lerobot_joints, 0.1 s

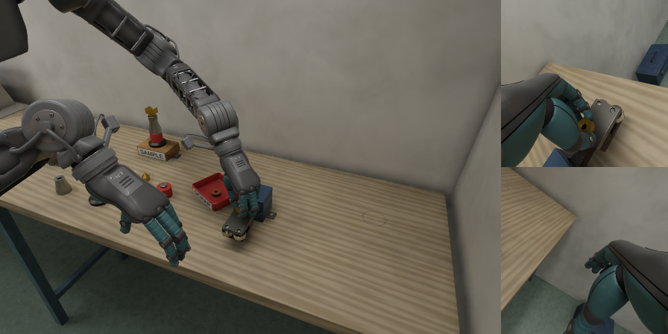R joints 9 5 -39 115 -14 -90 37, 459 -23 200, 0 0 -100, 100 0 0, 96, tips 15 -12 123, 21 106 124, 4 106 125, -13 107 122. L joints 15 46 -41 100 39 -45 8, 501 218 80, 1 0 -100, -87 50 0, 20, tips 15 -29 124, 24 -62 125, 5 -65 126, -10 -43 56. Torso joints 579. Base. Camera 763 -307 597, -34 76 -56, 92 40 -1
{"right_j1.pos": 9.2, "right_j2.pos": 5.0, "right_j3.pos": -39.1, "right_j4.pos": 114.6, "right_j5.pos": -13.5, "right_j6.pos": -89.5, "right_j7.pos": 37.4, "right_grip.pos": 100, "right_thumb_x.pos": 14.9, "right_thumb_y.pos": -12.0, "right_thumb_z.pos": 123.1, "right_index_x.pos": 21.1, "right_index_y.pos": 105.7, "right_index_z.pos": 124.2, "right_middle_x.pos": 3.9, "right_middle_y.pos": 106.3, "right_middle_z.pos": 125.3, "right_ring_x.pos": -12.6, "right_ring_y.pos": 106.7, "right_ring_z.pos": 121.6, "left_j1.pos": 15.1, "left_j2.pos": 45.8, "left_j3.pos": -41.3, "left_j4.pos": 100.1, "left_j5.pos": 39.0, "left_j6.pos": -45.1, "left_j7.pos": 8.2, "left_grip.pos": 21, "left_thumb_x.pos": 14.9, "left_thumb_y.pos": -28.9, "left_thumb_z.pos": 124.4, "left_index_x.pos": 24.1, "left_index_y.pos": -62.4, "left_index_z.pos": 124.7, "left_middle_x.pos": 5.3, "left_middle_y.pos": -65.3, "left_middle_z.pos": 125.5, "left_ring_x.pos": -10.0, "left_ring_y.pos": -43.0, "left_ring_z.pos": 55.8, "t1.pos": 579.2, "forward.pos": 0.0, "left.pos": 0.0, "turn_left.pos": 0.0}

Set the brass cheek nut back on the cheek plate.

{"right_j1.pos": 9.2, "right_j2.pos": 5.0, "right_j3.pos": -39.1, "right_j4.pos": 114.6, "right_j5.pos": -13.5, "right_j6.pos": -89.6, "right_j7.pos": 37.4, "right_grip.pos": 100, "right_thumb_x.pos": 14.9, "right_thumb_y.pos": -12.0, "right_thumb_z.pos": 123.1, "right_index_x.pos": 21.1, "right_index_y.pos": 105.6, "right_index_z.pos": 124.3, "right_middle_x.pos": 3.9, "right_middle_y.pos": 106.3, "right_middle_z.pos": 125.3, "right_ring_x.pos": -12.6, "right_ring_y.pos": 106.7, "right_ring_z.pos": 121.6, "left_j1.pos": 23.8, "left_j2.pos": 48.9, "left_j3.pos": -48.7, "left_j4.pos": 93.4, "left_j5.pos": 66.6, "left_j6.pos": -42.7, "left_j7.pos": -25.6, "left_grip.pos": 5, "left_thumb_x.pos": 14.0, "left_thumb_y.pos": -38.4, "left_thumb_z.pos": 122.3, "left_index_x.pos": 23.4, "left_index_y.pos": -60.9, "left_index_z.pos": 124.7, "left_middle_x.pos": 5.9, "left_middle_y.pos": -59.6, "left_middle_z.pos": 123.5, "left_ring_x.pos": -9.9, "left_ring_y.pos": -43.1, "left_ring_z.pos": 55.7, "t1.pos": 579.2, "forward.pos": 0.2, "left.pos": 0.0, "turn_left.pos": 0.0}
